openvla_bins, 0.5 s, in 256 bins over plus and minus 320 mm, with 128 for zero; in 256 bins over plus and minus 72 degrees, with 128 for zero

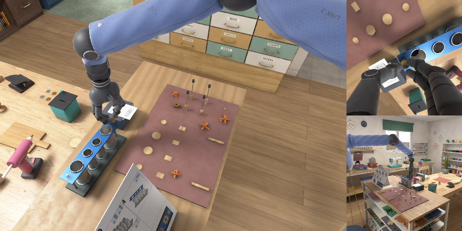R -253 2 963, -3 63 77, -82 43 -38, 7, tips 0 -16 177, 15 14 178, -15 14 178. Base. Camera 909, 2 -63 -77

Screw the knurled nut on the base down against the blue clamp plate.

127 128 129 131 67 54 12 128 128 128 128 128 128 128 128 128 128 128 128
